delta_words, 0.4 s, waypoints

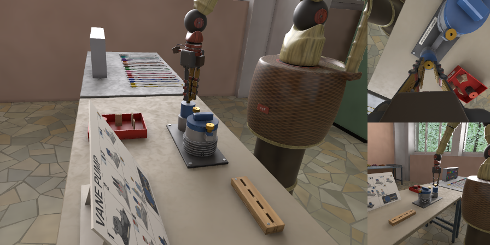R 47 353 1006, -1 100 0, -59 0 -81, 24. Base. Camera 515, 3 43 90, 100 -7 0

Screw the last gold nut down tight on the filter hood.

R right 0 cw 41 close 24 B500500500
